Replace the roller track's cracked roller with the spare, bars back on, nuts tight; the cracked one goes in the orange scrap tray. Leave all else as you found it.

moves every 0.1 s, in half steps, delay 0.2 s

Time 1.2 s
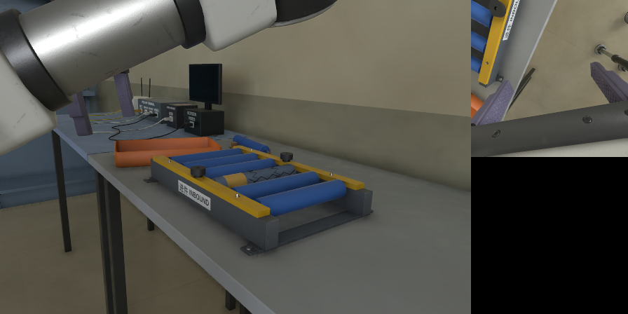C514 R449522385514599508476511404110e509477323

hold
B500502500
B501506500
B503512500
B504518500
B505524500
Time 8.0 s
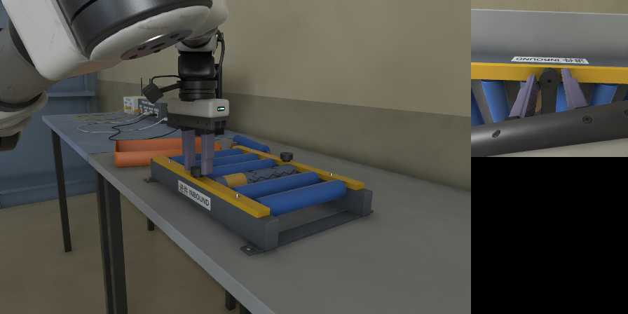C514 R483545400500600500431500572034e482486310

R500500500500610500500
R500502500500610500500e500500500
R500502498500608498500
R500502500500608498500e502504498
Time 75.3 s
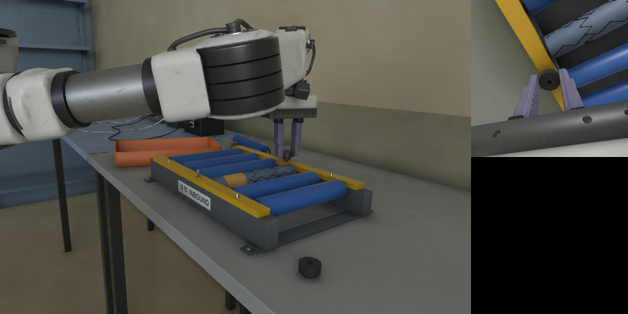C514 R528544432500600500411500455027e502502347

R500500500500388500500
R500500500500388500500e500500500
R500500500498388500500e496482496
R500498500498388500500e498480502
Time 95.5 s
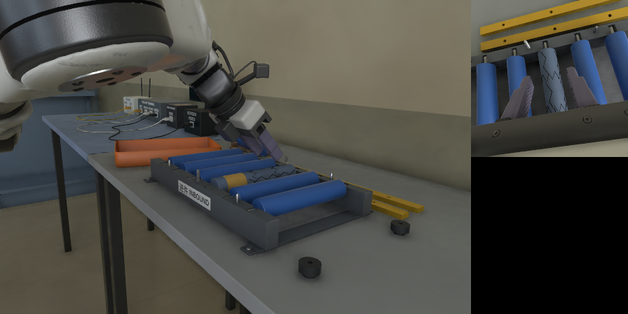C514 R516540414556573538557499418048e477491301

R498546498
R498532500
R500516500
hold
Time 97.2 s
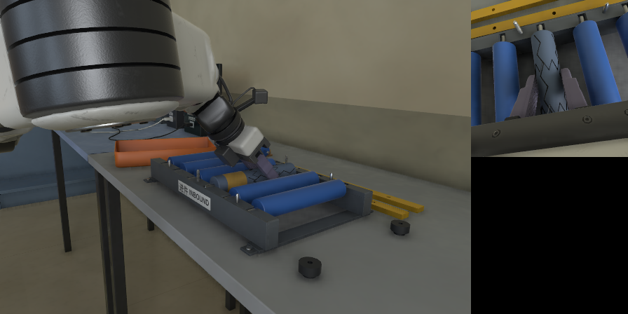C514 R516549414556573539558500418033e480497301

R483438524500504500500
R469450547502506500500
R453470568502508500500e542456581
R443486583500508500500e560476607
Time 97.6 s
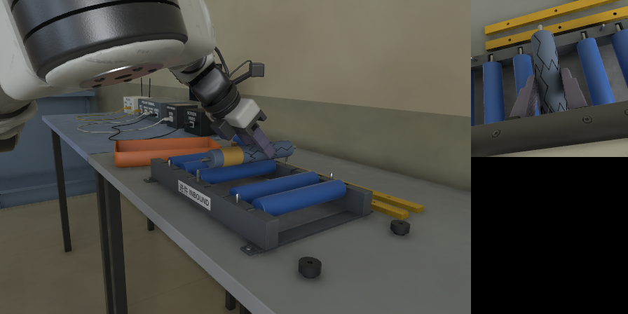C514 R514538417557573538556500417033e479490303

R439496588500508500500e566498623
R439500590500510500500e561502631
R437500588500510500500e552512642
R435498588500510500500e538510645
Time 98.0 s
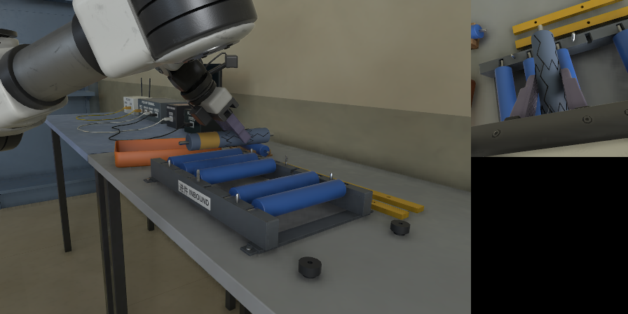C514 R502535435559573534551500414033e491486324

R437500588500508500500e518496643
R439498588500508500500e500484643
R437498588502510500500e490484636
R437500588502510500500e480488633
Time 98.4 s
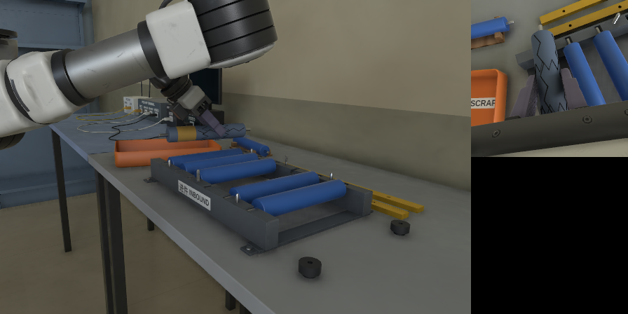C514 R489535453561573530544499410033e499486354

R437498588500508500500e471494628
R437498588500508500500e463500623
R437500586502510500500e456502616
R439502586502510500500e447498609
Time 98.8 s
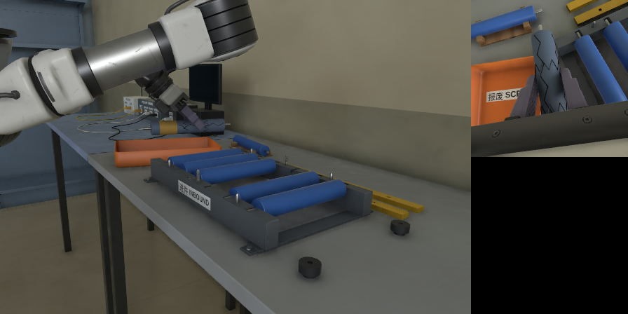C514 R476535472563573525538500407033e495484383

R444510579500508500500e444494595
R451520567500506500500e450504579
R467528543
R484532520
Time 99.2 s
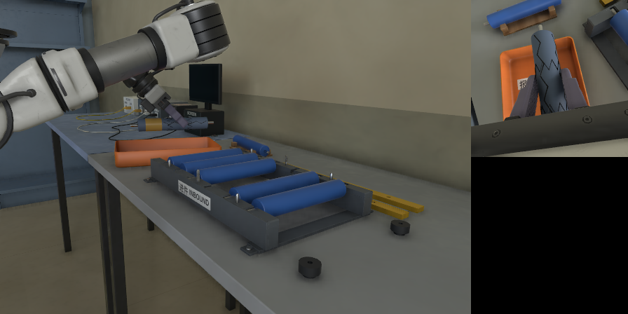C514 R463537489565573521531499405033e485483406

R497522506502500500500
hold
R500498500500500500500
hold
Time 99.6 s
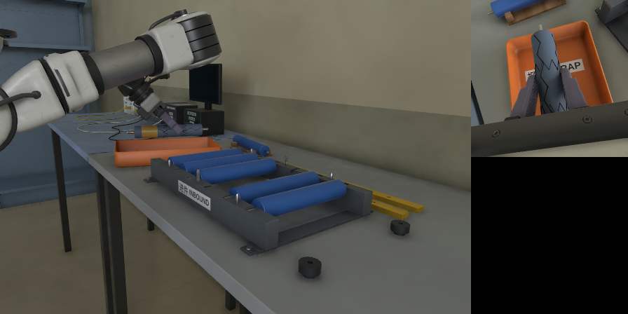C514 R460542494565573521530500405033e481487414

R500500500
R500512498
R500524498
R500540500
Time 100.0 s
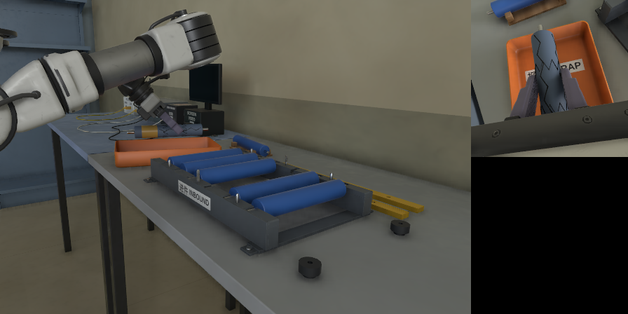C514 R460543494565573521530500405033e481487414

R498550500
R498548500
R500536500e499512506
R500524500
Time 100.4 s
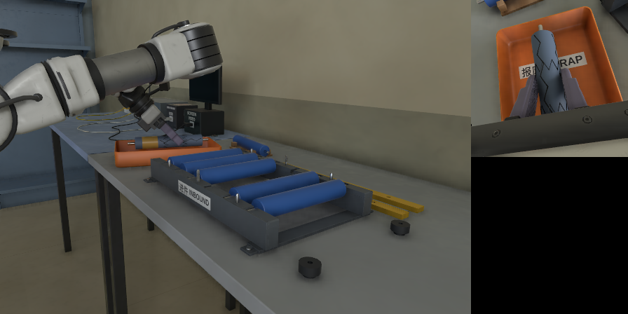C514 R460551494565573520530500405033e481491415

R500516500500500500514
R500510500
hold
hold
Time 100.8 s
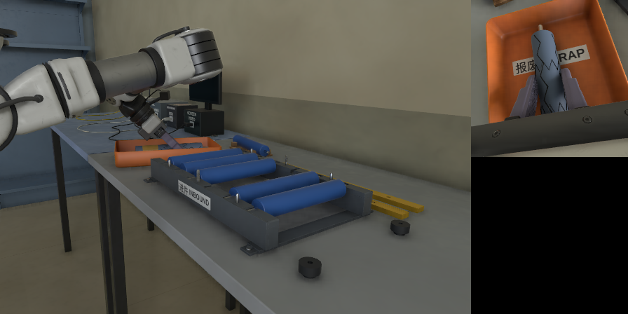C514 R460557494565573520530500405035e481494416

hold
hold
hold
R498482500
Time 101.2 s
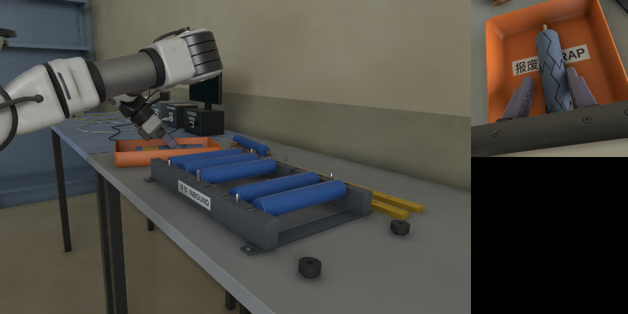C514 R460557494565573520530500405047e482494416

R498464500
R500458500500502502500
R502464500502504504500
R500464500505510509500
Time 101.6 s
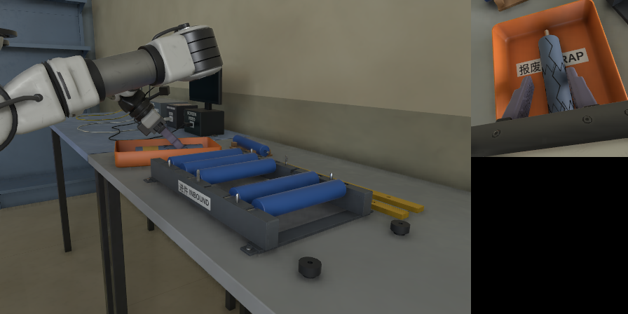C514 R460552494565573521530500405047e481492416

R498462498507516515500
R498458500510520523500e508490485
R502456502511522527500
R511460507513524527500
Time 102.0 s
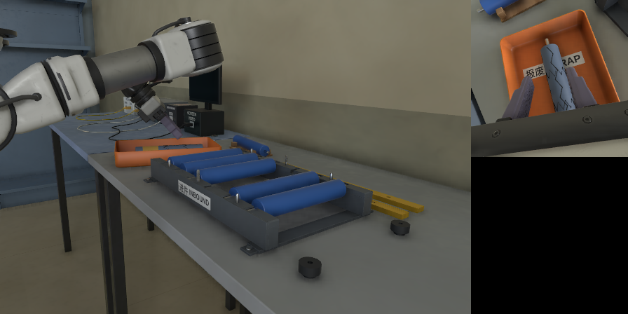C514 R460544493560578518521506402047e482490414

R523472510513526527500
R534488518513526527500
R544498523511524527500
R546502525511524527500
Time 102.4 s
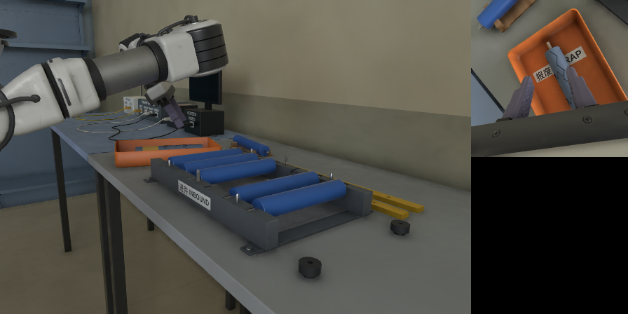C514 R463537495546587516501518402047e485490410

R550502525513524527500e515522487
R550502525513524527500e513520487
R550502525513524525500
R548504525513524525500
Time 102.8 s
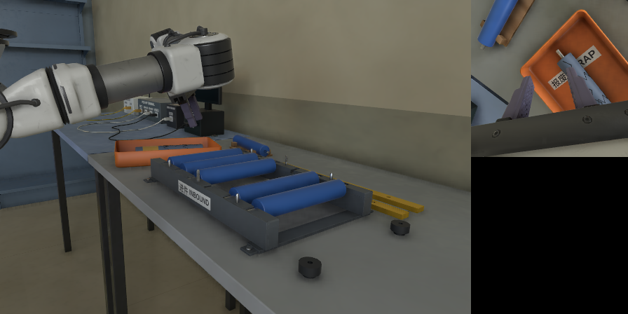C514 R473537501530594517479524405047e488495408

R550502527513526527500
R550500527513526527500
R548502527513524527500
R548502527513524525500
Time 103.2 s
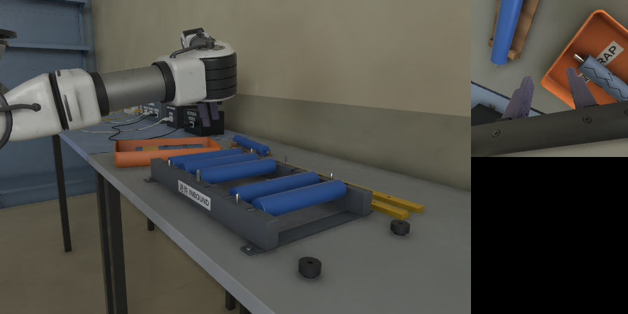C514 R484537506515597522457526414047e490501407

R550500527513524525500e499512506
R548500527511524527500
R549498529513524527500
R549500529513526527500
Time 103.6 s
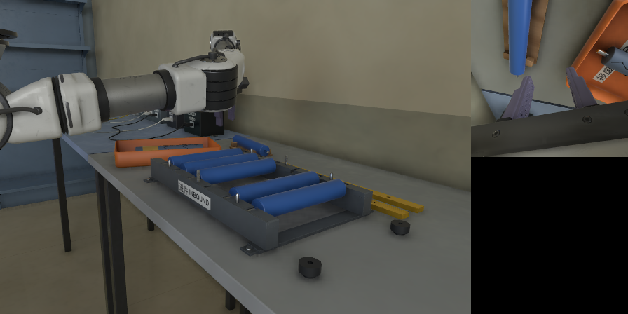C514 R494537512500596529437523426047e490505408

R550500527513526527500
R544504527513524525500
R540508524513524525500
R528520519511524525500
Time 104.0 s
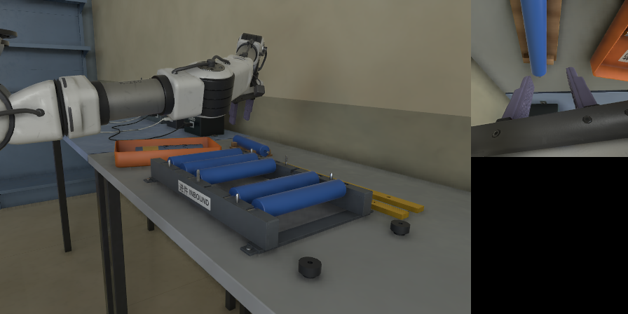C514 R505537518487591539421514441047e488508411

R515532514512522523500
R505532507510518519500
R502524502507512513500
R498512500503506506500
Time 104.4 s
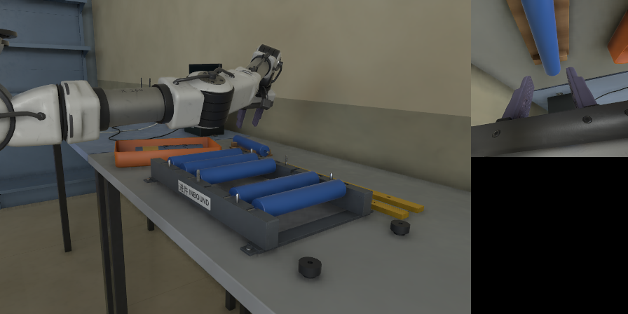C514 R510542522478584550411503455047e487513413

R498504500e505500494
Re503494494
hold
R500500500
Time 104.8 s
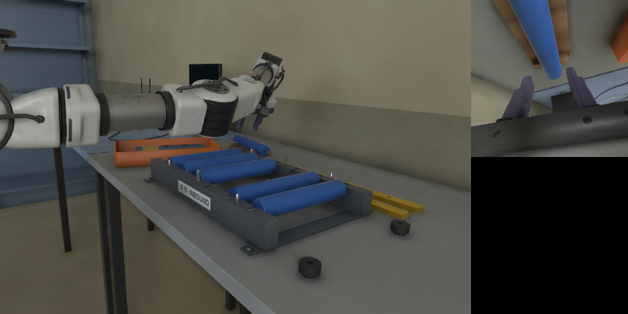C514 R509544522476582552409500459047e489517410

R500502502
R495514506
R491528509500498500500
R491544509
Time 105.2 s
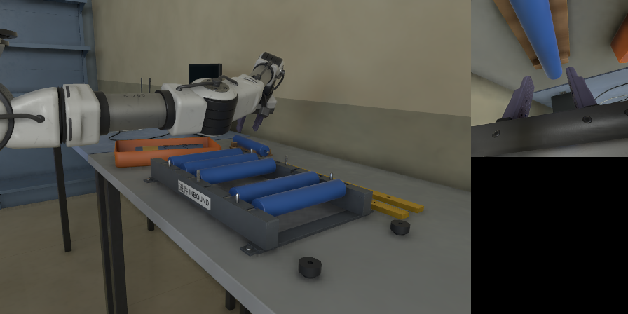C514 R509544522476582552409500459047e489516410

R495552506500498500500
R498546502
R498534500
R500516500
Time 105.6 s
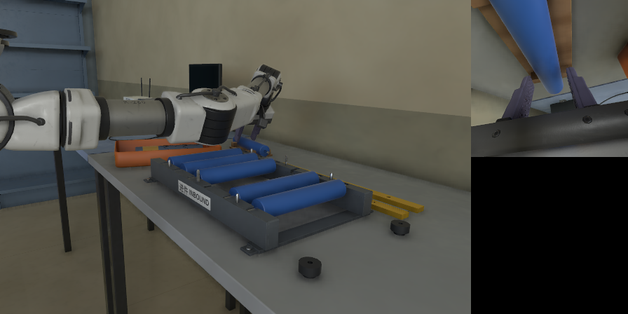C514 R508553524476582552409500458047e488521411

hold
hold
R500500500500500500476
hold
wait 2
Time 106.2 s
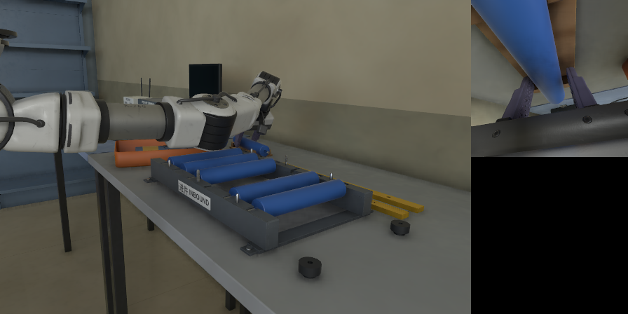C514 R508557524476582552409500458047e488523410

hold
hold
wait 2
R500486500
R500468500
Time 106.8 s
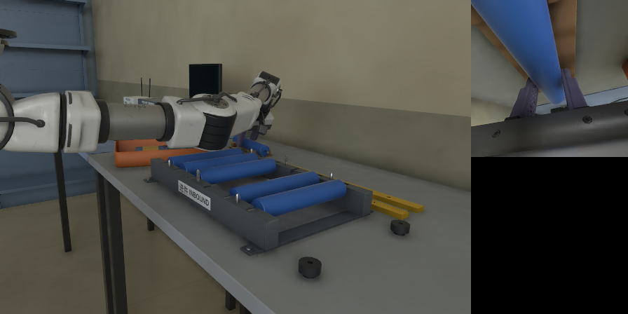C514 R508557524476582552409500458033e488523410

R500442498
R501424492500504500500e506458497
R502420476500510500500e521460472
R504430456500516500500
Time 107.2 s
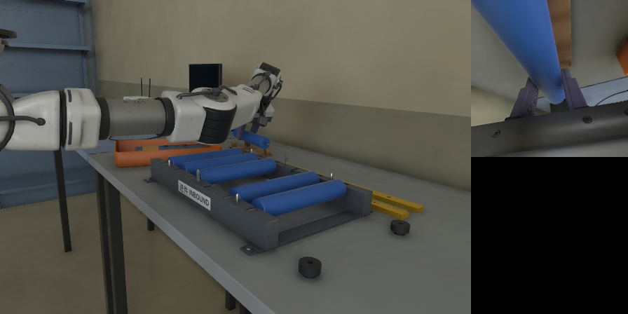C514 R508548523476582552409500458033e488520411

R507456432500524500500
R509478416500532500500
R510494404500536500500
R510498403500536500500e533516389
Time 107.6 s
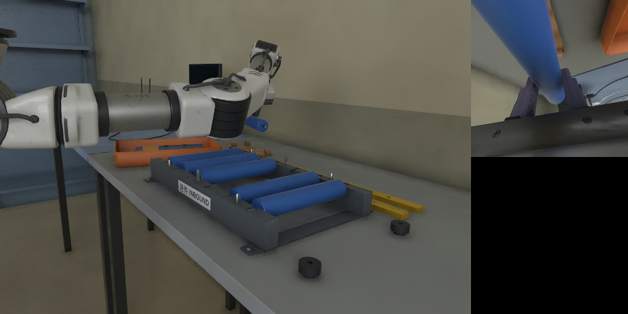C514 R509536512484582555404500472033e495516400

R510500401500536502500e527508392
R510500401500538502500
R510504399498538502500
R510496401498536500500
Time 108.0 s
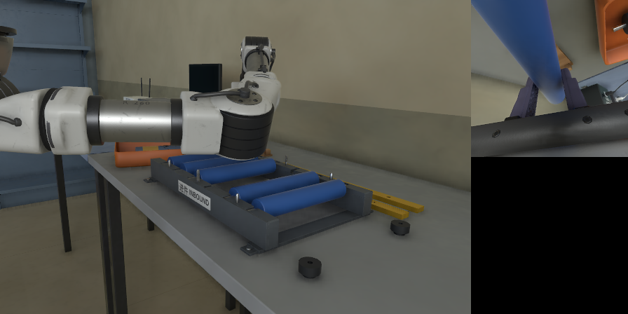C514 R511536492499582558400500499033e503519376

R510498399500536500500e500500405
R512500399500538500500
R510500399500538500500
R510500399498538500500
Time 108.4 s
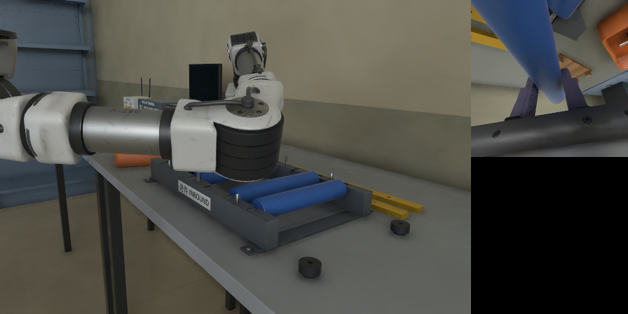C514 R513536470515582556403500526033e504520356

R511498397500536502500e482500418
R511498397500536502500e480500422
R511498397500538500500e476500421
R508500398498538500500e473496425
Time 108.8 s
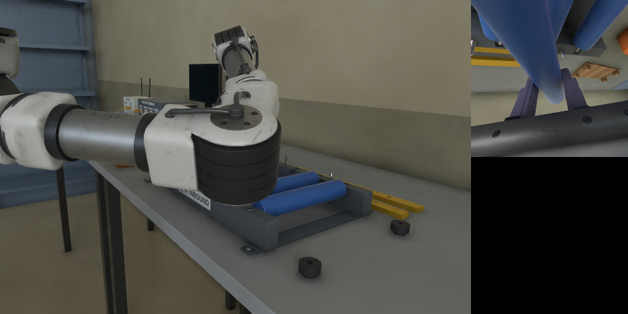C514 R515536449529582550414500551033e501521338

R509498396498538500500
R508506398498536500500
R509518412500532500500
R507532432500524502500
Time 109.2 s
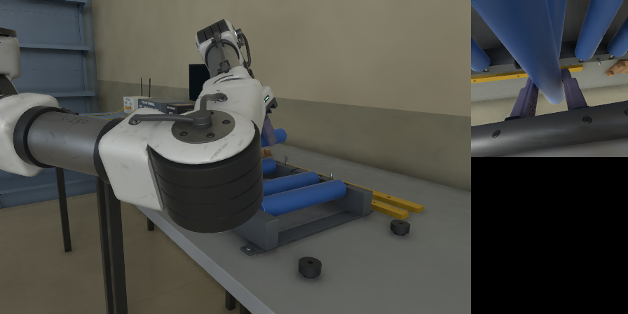C514 R516536427542582540431500572033e495521322

R504540460500514502500e477520468
R502540484498506500500
R498524496
hold
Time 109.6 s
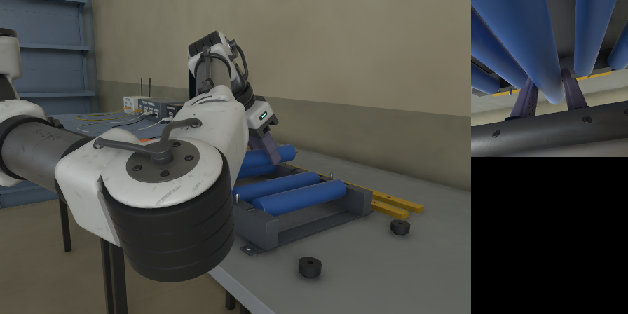C514 R517543415547582533443500582033e488526311

hold
hold
R502500502
R504502502
R508504501
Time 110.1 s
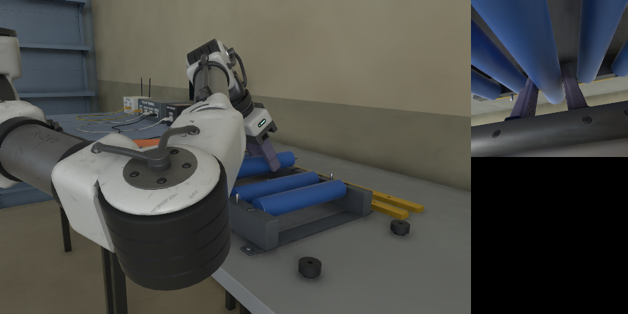C514 R517545415547582533443500582033e488527310

R506506501
R502508500
R500510500
R500510500
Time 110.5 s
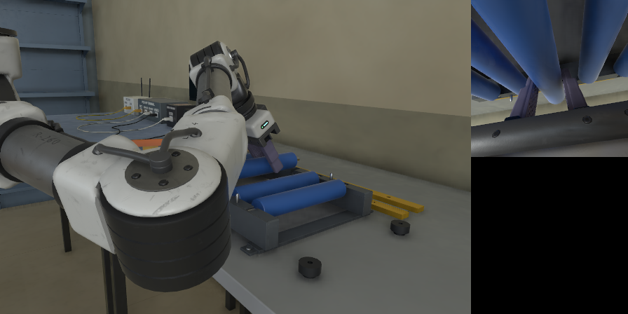C514 R518546415547582533443500582033e488528311

R498510500
R498510500
R500510500
R500512500
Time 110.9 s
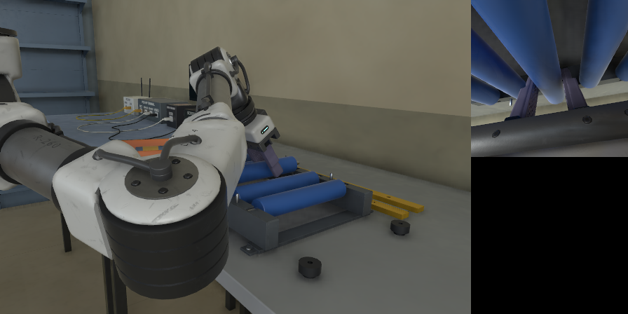C514 R518548415547582533443500582033e488529310

R500512500
R500510500
R500510500
R498510500
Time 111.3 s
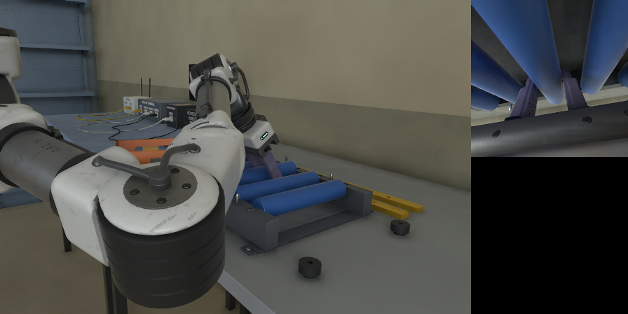C514 R518551415547582533442500582033e487531310

R500506500
hold
hold
R500500500500500500500
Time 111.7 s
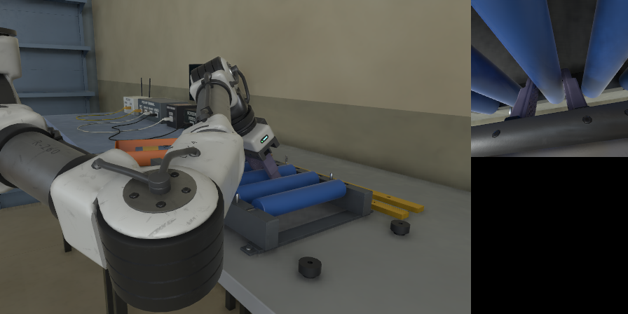C514 R518552415547582532443500582033e487532310

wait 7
R500500500500500500514
hold
hold
hold
hold
hold
R500496500
